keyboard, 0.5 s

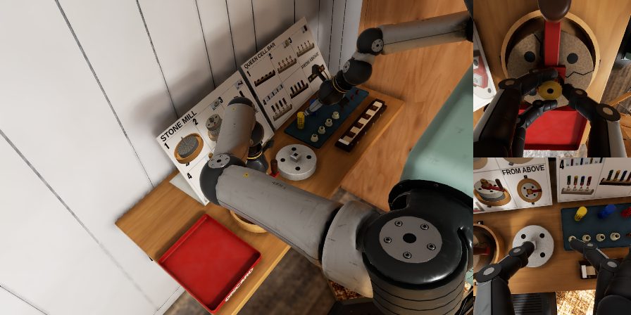R 152 799 908, -43 82 38, 66 0 75, 49, tips 0 -34 145, 23 103 129, 0 32 147, -23 103 129. L -52 909 685, 1 100 0, 73 -1 -69, 33, tips 0 22 144, 23 -2 144, 0 -29 147, -23 2 141. Base. Camera 1038, -10 74 66, 99 13 0

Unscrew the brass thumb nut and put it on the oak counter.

L> a1 s1 e37 z16 thumb 0 7 1 index 0 -18 2 middle 0 -2 0 ring 0 -24 4
